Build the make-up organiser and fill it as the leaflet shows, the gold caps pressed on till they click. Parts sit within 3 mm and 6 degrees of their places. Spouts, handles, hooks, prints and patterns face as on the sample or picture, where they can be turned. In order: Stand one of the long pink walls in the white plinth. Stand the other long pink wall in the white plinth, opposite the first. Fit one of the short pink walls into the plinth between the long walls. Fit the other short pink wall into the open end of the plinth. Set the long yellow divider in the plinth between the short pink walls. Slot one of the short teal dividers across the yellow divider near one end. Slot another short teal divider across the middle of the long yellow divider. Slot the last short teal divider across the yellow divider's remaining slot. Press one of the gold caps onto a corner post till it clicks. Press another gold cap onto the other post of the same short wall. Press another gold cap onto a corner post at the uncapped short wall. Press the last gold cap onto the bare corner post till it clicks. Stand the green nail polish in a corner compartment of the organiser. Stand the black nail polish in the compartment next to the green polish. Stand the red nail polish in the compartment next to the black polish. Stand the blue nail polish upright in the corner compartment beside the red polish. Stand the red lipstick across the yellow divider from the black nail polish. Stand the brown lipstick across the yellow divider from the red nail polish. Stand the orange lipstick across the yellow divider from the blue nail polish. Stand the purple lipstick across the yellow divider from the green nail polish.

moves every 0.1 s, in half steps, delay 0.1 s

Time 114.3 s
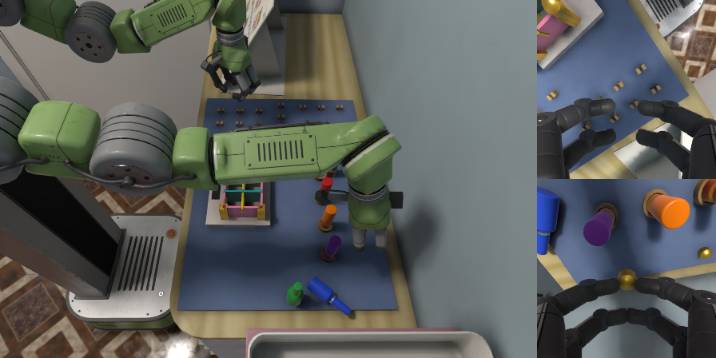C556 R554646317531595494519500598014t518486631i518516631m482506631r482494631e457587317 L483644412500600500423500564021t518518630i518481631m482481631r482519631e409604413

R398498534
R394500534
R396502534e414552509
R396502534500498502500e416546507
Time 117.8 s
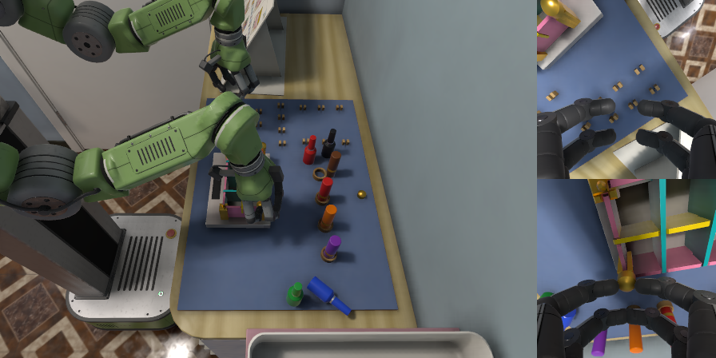C556 R506653333528596495517500599015t518485629i518516629m482505630r482495630e416612320 L482643412500600500423500564021t518518630i518481631m482481631r482519631e410605413

R496518499
R496506501498500500500
R496496501
R496496499
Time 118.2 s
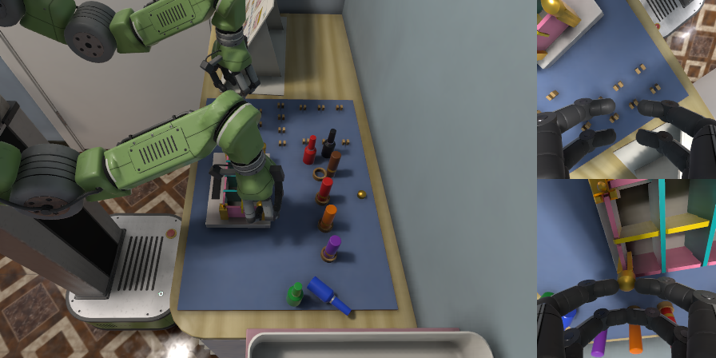C556 R506652333527596494517501599014t518486630i518516630m482505630r482495630e417612320 L483644412500600500423500564021t518518630i518481631m482481631r482519631e410605413

R496496499
hold
hold
Rt500515490i500477486m500480485r500520485
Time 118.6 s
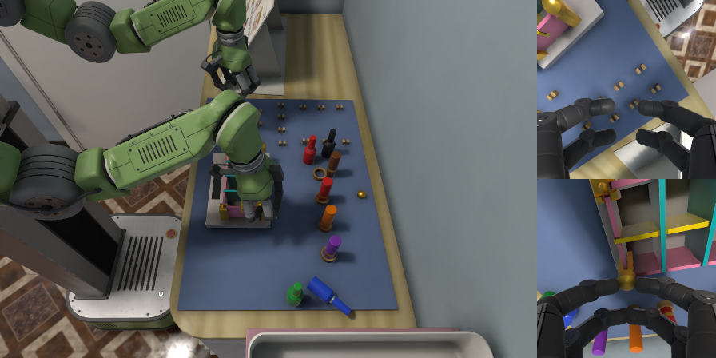C556 R506652333527596494517501599014t518486631i518516631m482505630r482495630e416612320 L483643412500600500423500564021t518518630i518481631m482481631r482519631e409605413

Rt500505497i500491496m500492496r500508496
Rt500499500i500501500m500499500r500500501
R498498500500498500500t500498500m500501500r500499500
Rt500498500i500502500m500501499r500499499
R498498500500500500500t500497500i500503500m500502499r500499499
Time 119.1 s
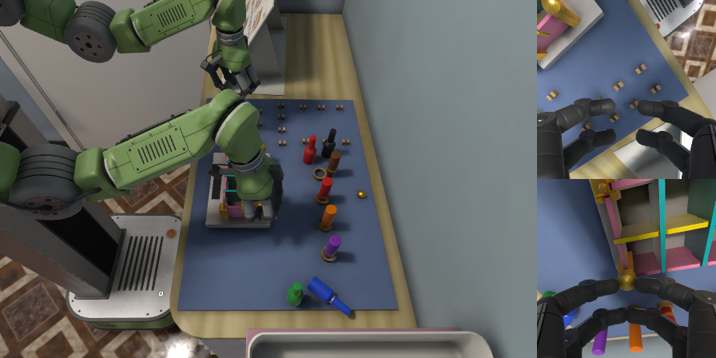C556 R506652333527596494517501599015t518485631i518517631m482506631r482493632e416612320 L483643412500600500423500564021t518518630i518481631m482481631r482519631e409604413

R498490500t500495500i500507500m500510500r500490500
R498476500t500497500i500505500m500511500r500489500
R503452504500496498500i500502500
R507432507502490498500i500498500
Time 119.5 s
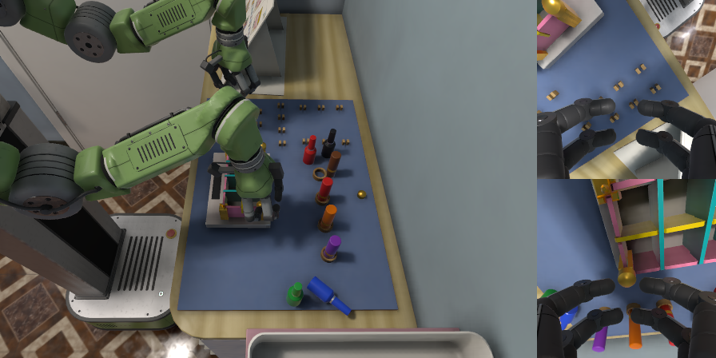C556 R506650333527596494517501599025t518481631i518522631m482514631r482486631e416611320 L483643412500600500423500564021t518518630i518481631m482481631r482519631e409605413

R512434513502482498500i500497500
R514452514501480496500i500497500
R512476513501484496500
R507494507500490498500
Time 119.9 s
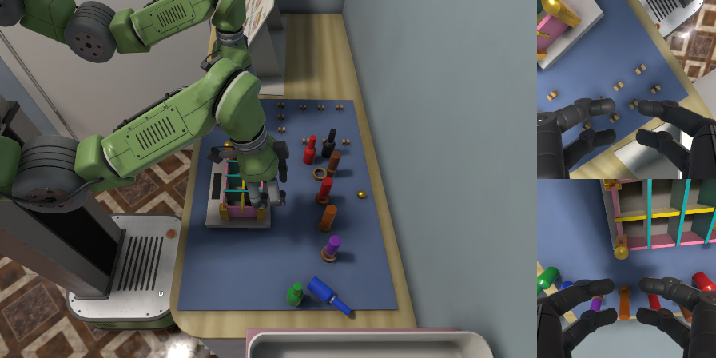C556 R509637336531595499504500600023t518481631i518519631m482518631r482482631e420607321 L483643412500600500423500564021t518518630i518481631m482481631r482519631e409605413

R503502504500496500500
L498498498
hold
hold
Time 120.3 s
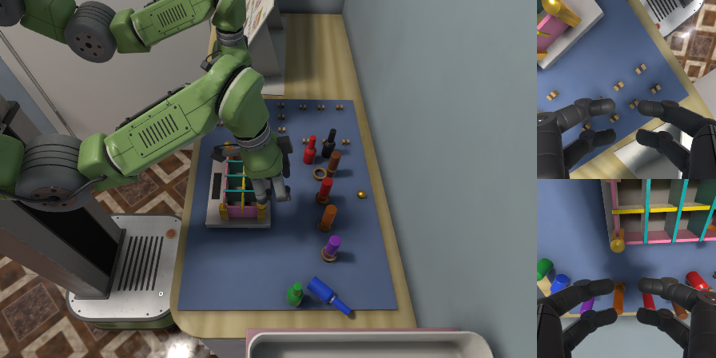C556 R510637337531595499501500600022t518481631i518519631m482518631r482482631e421607321 L483643412500600500423500564021t518518630i518481631m482481631r482519631e409604413

hold
hold
hold
R500500500
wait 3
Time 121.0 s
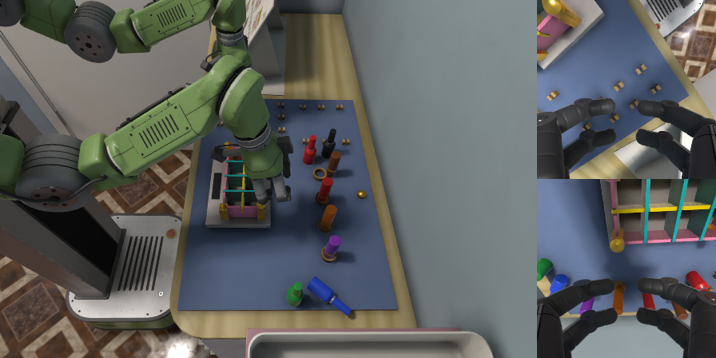C556 R510637337531595499501500600022t518481631i518519631m482518631r482482631e421607321 L483643412500600500423500564021t518518630i518481631m482481631r482519631e409604413

B504500500
B513500500
B525500500
B531500500
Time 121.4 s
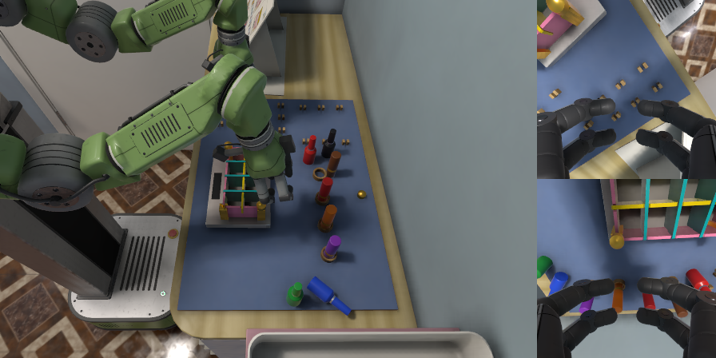C556 R514636337531595499501500600022t518481631i518519631m482518631r482482631e426607322 L486643412501600500423500564021t518518630i518481631m482481631r482519631e415605413

R510506499 B528500500
B517500500
hold
hold
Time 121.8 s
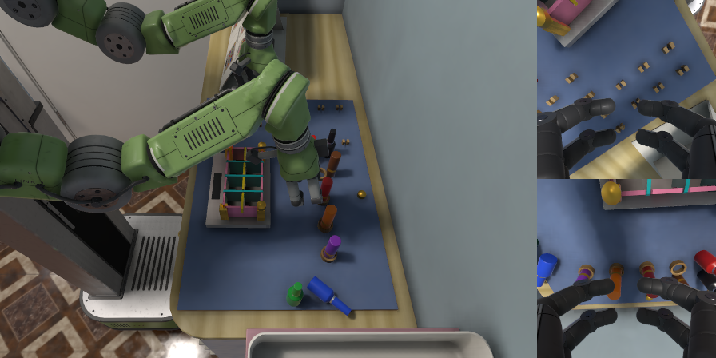C556 R526639337530596499502500600022t518481631i518519631m482518631r482482631e434607322 L499645412499600500423499564021t518518630i518481631m482481631r482519631e423604413

hold
hold
hold
hold
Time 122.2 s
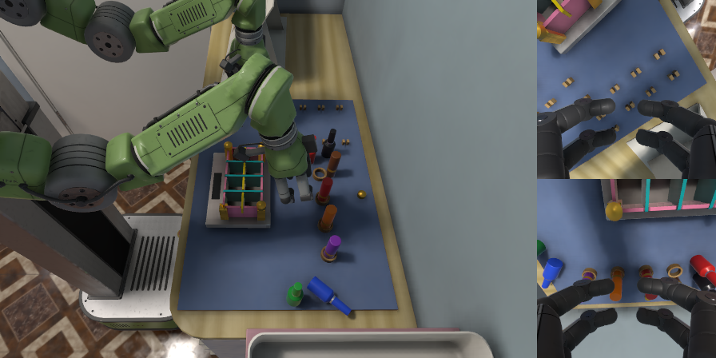C556 R521636337531595499501500600022t518481631i518519631m482518631r482482631e433607321 L494643412501600500423501564021t518518630i518481631m482481631r482519631e422604413

hold
hold
hold
hold
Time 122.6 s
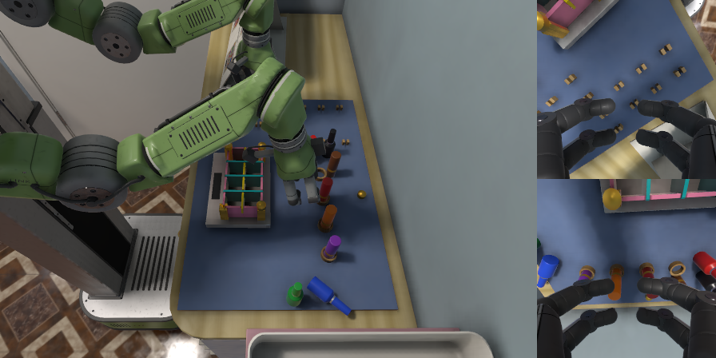C556 R523637337530595499502500600022t518481631i518519631m482518631r482482631e434607322 L496644412500600500423500564021t518518630i518481631m482481631r482519631e422604413

R498494500
R508496503 L500500500
R525498507500502498500
R540500511500506498500
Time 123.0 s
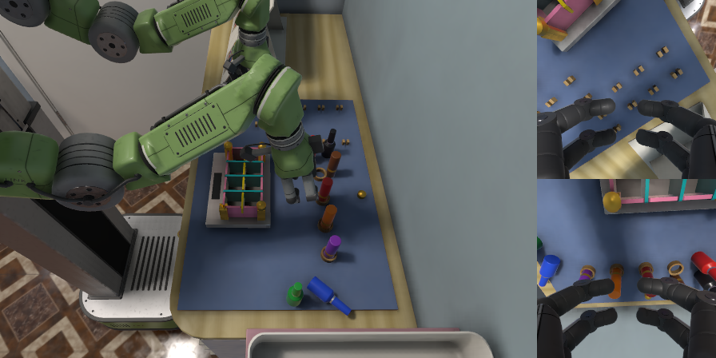C556 R525637338531595499502500600022t518481631i518519631m482518631r482482631e436606322 L496643412500600500423500564021t518518630i518481631m482481631r482519631e422605413

R555504517499508496500
R565508522499508494500
R572522525499508494500
R578536526499510494500
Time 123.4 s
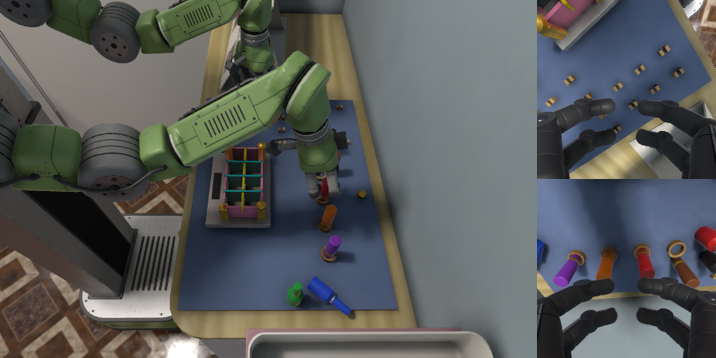C556 R539639342533594497508501600022t518481631i518519631m482518631r482482631e446602326 L496643412500600500423500564021t518518630i518481631m482481631r482519631e422604413

R580554526499510492500
R582564525501508492500
R578568524501508492500
R574564523501508492500
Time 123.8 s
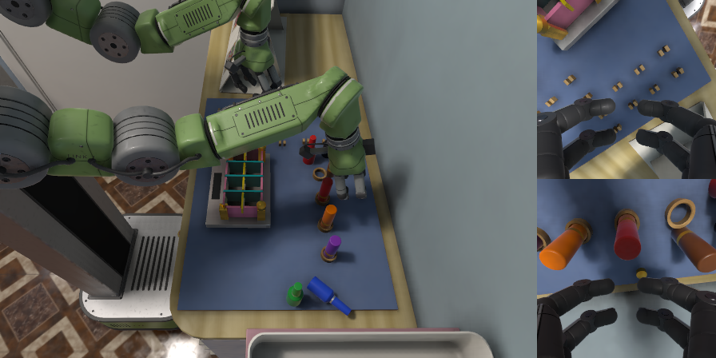C556 R556652347536593494515501599022t518481631i518519631m482518631r482482631e459597330 L496643412500600500423500564021t518518630i518481631m482481631r482519631e422605413

R559556520499508492500
R544544514499506492500
R525526509
R510512503
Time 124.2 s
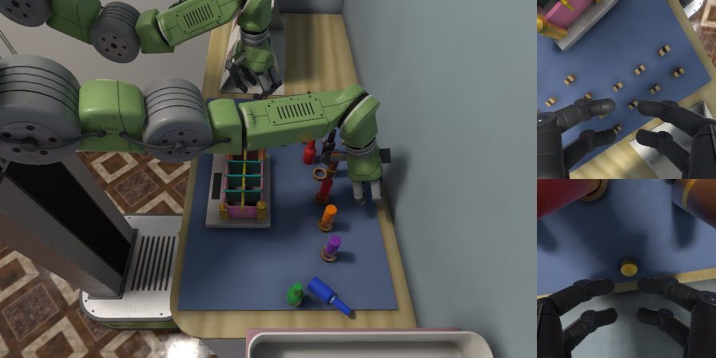C556 R567662351539592492519501598022t518481631i518519631m482518631r482482631e470587334 L496644412500600500423500564021t518518630i518481631m482481631r482519631e422605413

hold
hold
R496498499
hold
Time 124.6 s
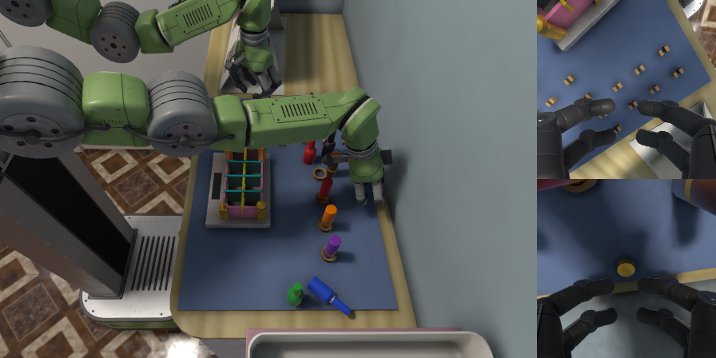C556 R567663351540591492519500598022t518481631i518519631m482518631r482482631e470587334 L496643412500600500423500564021t518518630i518481631m482481631r482519631e422604413

hold
R498506498
R498516498
R496520499
R496516499
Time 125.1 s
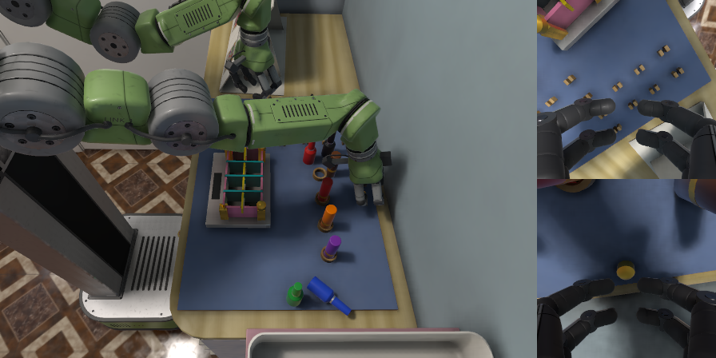C556 R568665351540591492519500598022t518481631i518519631m482518631r482482631e472585335 L496643412500600500423500564021t518518630i518481631m482481631r482519631e422604413

R496508499
R496502499
hold
R494498499 L498498498
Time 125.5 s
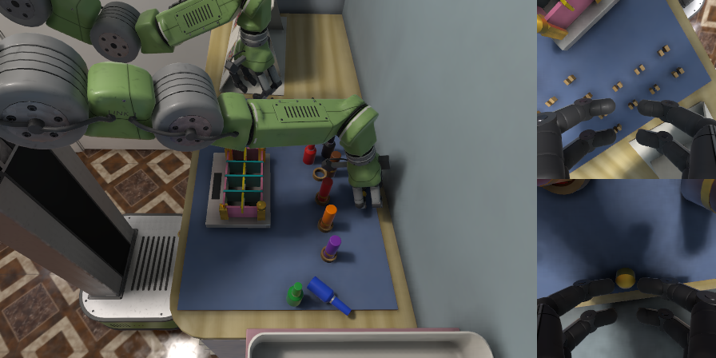C556 R568667351540591492519500598022t518481631i518519631m482518631r482482631e473583335 L496643412500600500423500564021t518518630i518481631m482481631r482519631e422604413

hold
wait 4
R494496497
hold
hold
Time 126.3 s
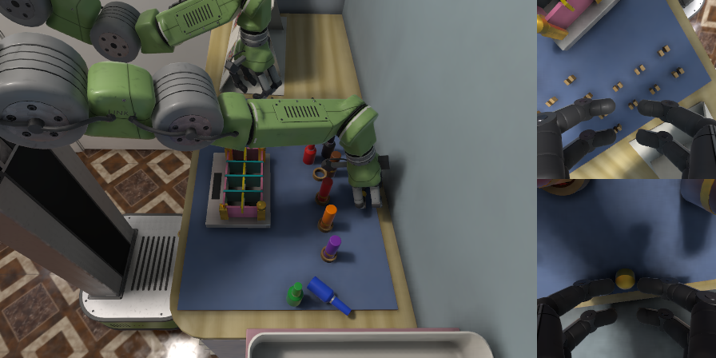C556 R568667351540592492519501598022t518481631i518519631m482518631r482482631e472585335 L496643412500600500423500564021t518518630i518481631m482481631r482519631e422604413

hold
hold
Rt500505500i500495500m500495500r500506500
hold
Rt500505500i500495500m500495500
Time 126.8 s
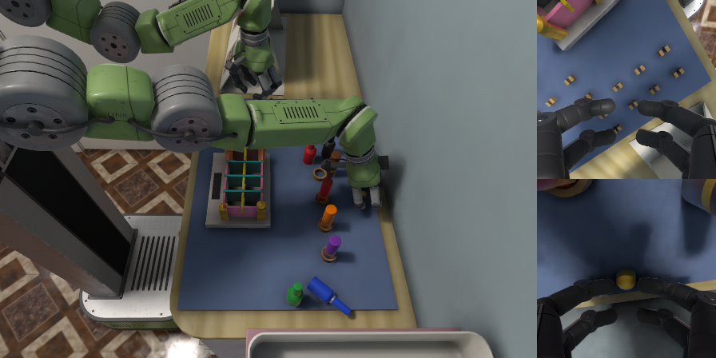C556 R568667351540591492519500598017t518483631i518517631m482516631r482484631e472584335 L496643412500600500423500564021t518518630i518481631m482481631r482519631e422604413

Rt500499500i500499500m500495500r500506500
Rm500495500r500506500
Rm500495500r500506500
Rt500499499m500495500r500506499
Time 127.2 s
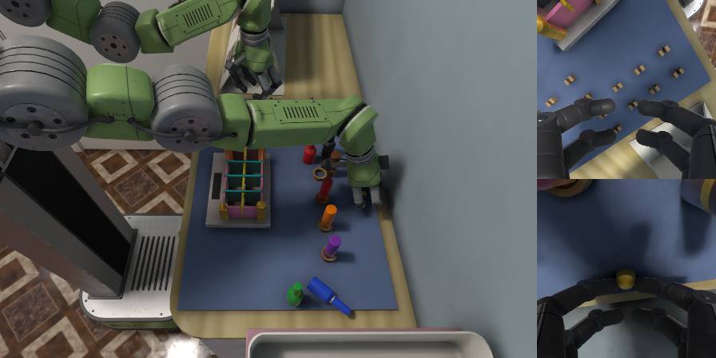C556 R568667351540591492519500598016t518484631i518516631m482510631r482491631e472584335 L496643412500600500423500564021t518518630i518481631m482481631r482519631e422604413

Ri500500499m500495499
Rt500503499i500496498m500498498r500502498
Rt500506498i500493496m500495496r500505496
Ri500494498
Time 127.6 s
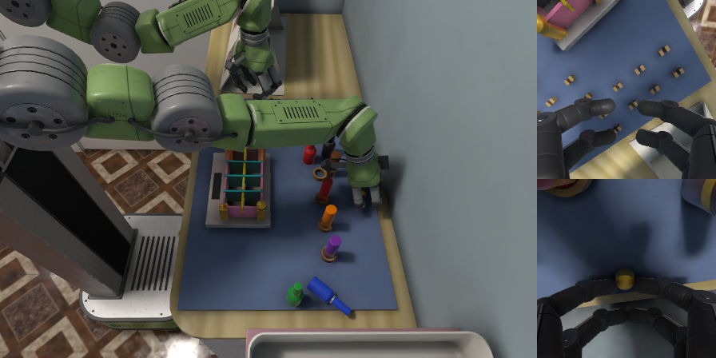C556 R568667351540591492519500598015t518484630i518515630m482507630r482494631e472584335 L496643412500600500423500564021t518518630i518481631m482481631r482519631e422604413

Ri500493497
Rm500496498
Ri500494497r500504498
Rt500503498i500495498m500498499r500502499
R496492499
